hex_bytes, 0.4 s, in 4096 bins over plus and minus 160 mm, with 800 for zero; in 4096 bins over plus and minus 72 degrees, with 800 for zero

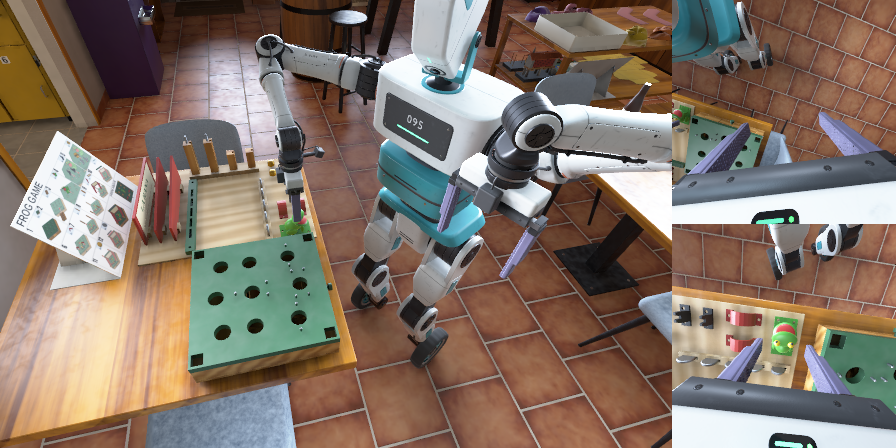R -111 830 848, 0 100 0, 22 0 -97, 79. L 266 521 440, 0 100 0, 65 0 -76, 128. Base. Camera 939, 2 73 69, 100 -2 0

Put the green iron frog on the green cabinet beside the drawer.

7F78089D18007FF7F262B800800800800800800000800800800
